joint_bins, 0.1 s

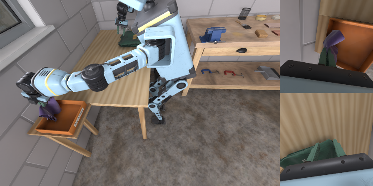R joints 147 72 -115 135 -93 80 -28, 408 -306 991, 26 0 -97, 97 0 26, 44. L joints 113 46 -85 43 -93 66 -92, 709 513 952, 42 1 -91, -91 0 -42, 4. Torso joints 416. Base. Camera 49 820 1481, 14 -62 -77, -99 -12 -8

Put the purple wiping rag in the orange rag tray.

128 128 128 128 128 128 128 102 129 133 116 138 133 121 134 0 128 128 128 128
